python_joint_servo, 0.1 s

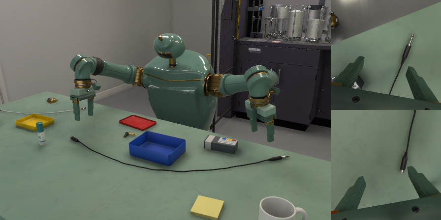R joints 139 19 -99 55 -113 115 -98, 725 -163 915, 14 2 -99, 99 10 14, 80. L joints 149 58 -112 60 155 -149 18, 586 542 909, -15 12 -98, 66 75 -1, 80. Torso joints 67. Camera 1622 710 1387, -82 -44 -36, -46 88 -3
right.servo_j([2.424, 0.325, -1.732, 0.966, -1.970, 2.015, -1.706])
right.gripper.move(0.080)
left.servo_j([2.600, 1.005, -1.952, 1.047, 2.705, -2.597, 0.308])
left.gripper.move(0.080)
torso.move(0.067)

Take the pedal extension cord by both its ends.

right.servo_j([2.382, 0.266, -1.701, 0.797, -2.010, 1.918, -1.541])
left.servo_j([2.504, 0.939, -1.826, 0.840, 2.566, -2.601, 0.050])
